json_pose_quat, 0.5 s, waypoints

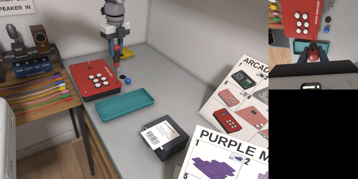R 579 253 221, 1 0 -100, 98 20 1, 31. Base. Camera 319 -346 554, 40 66 -63, 88 -48 6
{"arm": {"position": [0.579, 0.253, 0.221], "rotation": [0.003, 0.632, 0.775, 0.003], "gripper": 0.031}, "base": [0.000, 0.000, 0.000]}

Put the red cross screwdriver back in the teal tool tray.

{"arm": {"position": [0.579, 0.252, 0.231], "rotation": [0.003, 0.626, 0.780, 0.003], "gripper": 0.022}}
